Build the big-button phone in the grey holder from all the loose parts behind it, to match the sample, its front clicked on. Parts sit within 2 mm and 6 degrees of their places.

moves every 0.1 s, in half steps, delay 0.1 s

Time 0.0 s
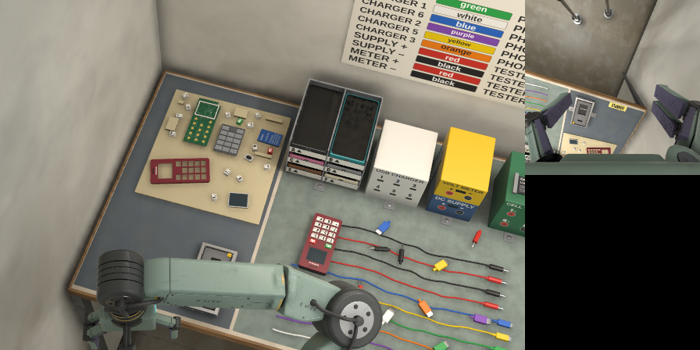C559 R463828362500600500400500494120e549795360

hold
B503500499
B510498495
B520496490
B531494485
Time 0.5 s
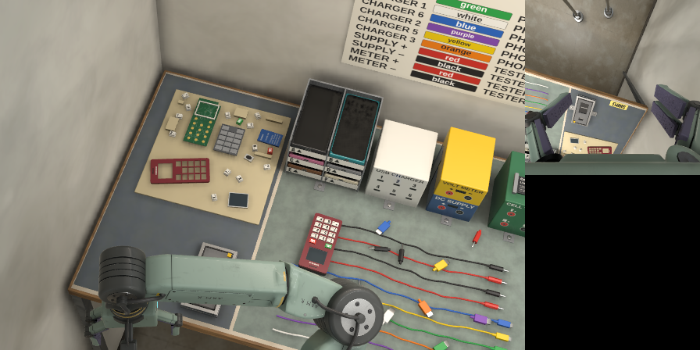C559 R464828364500600500400500495120e550795361

B541493481
B549491477
B555490473
B561488470
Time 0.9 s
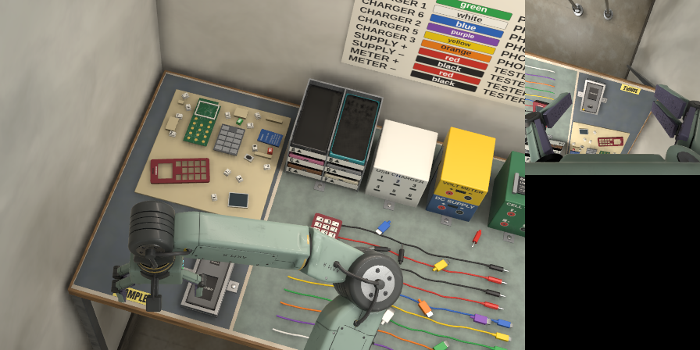C559 R475828385500600500400500501120e559795376

B566487468
B568487468
B570487466
B569487467
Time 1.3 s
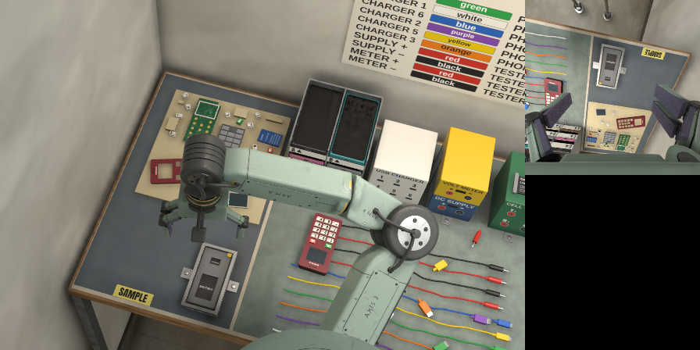C559 R494828416500600500401500510120e576795398

B567487467
B564487469
B558488472
B552490475
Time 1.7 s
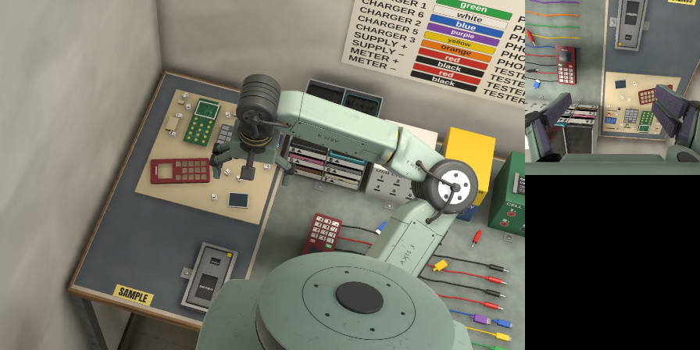C559 R516828446500600500402500520120e596795420

B543492479
B535494483
B525496488
B515498493
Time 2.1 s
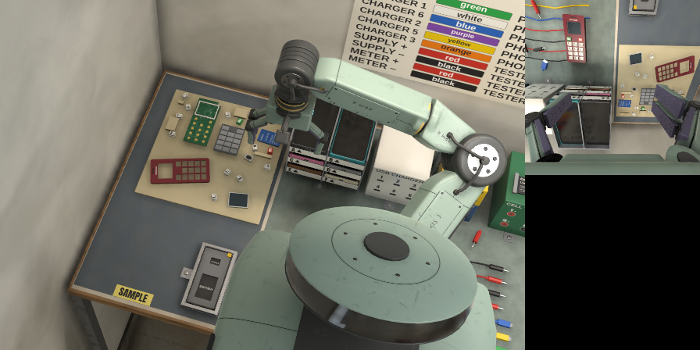C559 R531829463500600500403500525120e611795434

hold
hold
hold
hold
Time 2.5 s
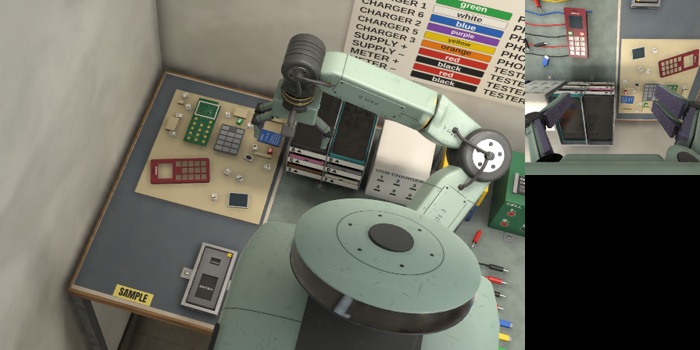C559 R533828465500600500403500526120e614795437

hold
hold
R497500514
R493500535
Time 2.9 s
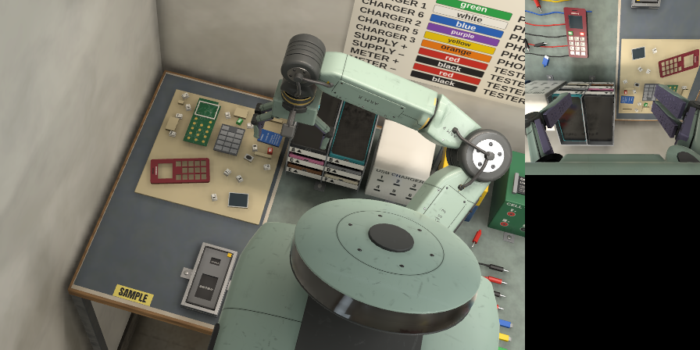C559 R533828466500600500403500526120e614795437

R487500563
R484502586500502500460
R482514599500504500460
R483530597502504501460
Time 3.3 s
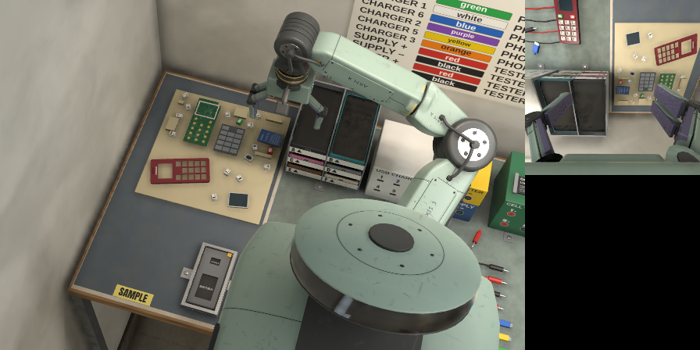C559 R530829480500600499404500527116e608795442

R484558582503504499460
R488582562503504499460
R492600541502504501461
R495606527502504501500
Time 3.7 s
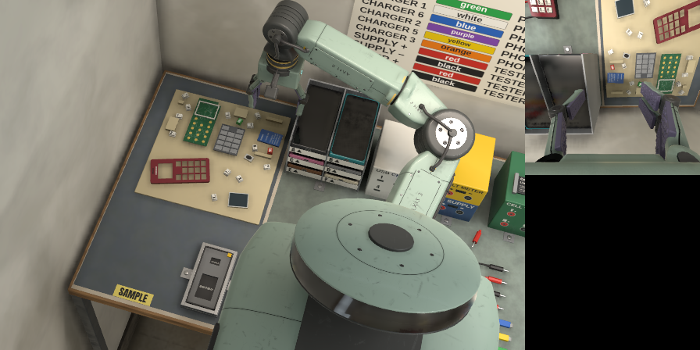C559 R526842496500600499405501530083e601801450

R499606515
R500602509502502501500
R500582504
R499556502
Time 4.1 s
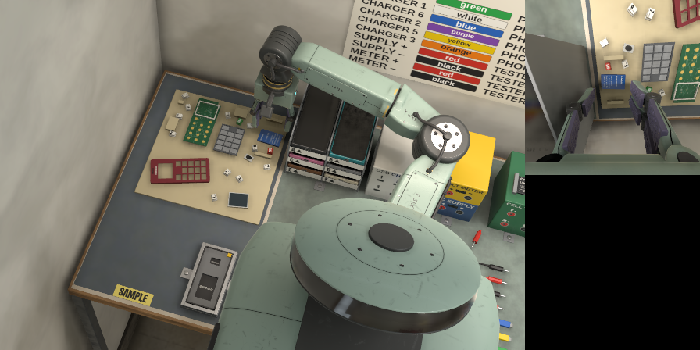C559 R526864499500600499405500532057e603811453

R500530500
R500514500
R500504500
hold
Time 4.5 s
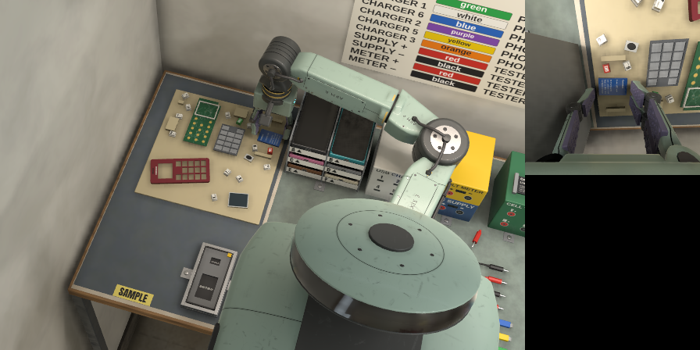C559 R526869499500600500405500532057e604815453

hold
R500500500
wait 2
R500506500496500503500
R500512500491500504500
R502518501485498508500
R499518502482498509500
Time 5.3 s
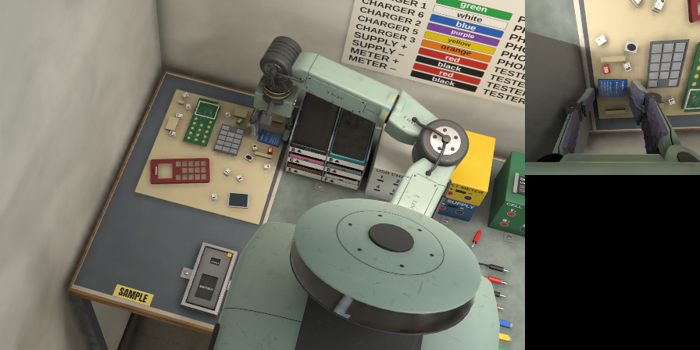C559 R526871499498600497405499532057e604817453

R499520502487498507500
R500518500
R501512498
hold
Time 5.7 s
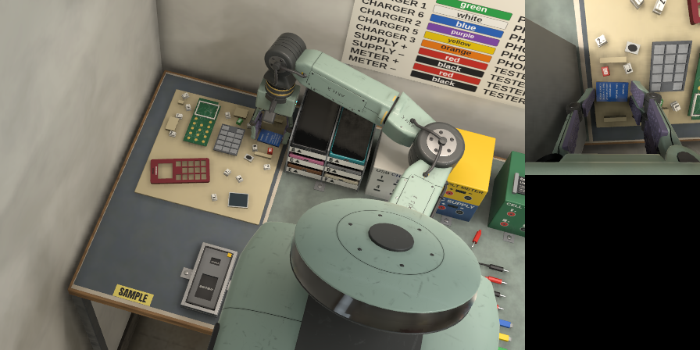C559 R526875499494599488405498530057e603821455

hold
hold
R500502500498500499491
hold
R500502500
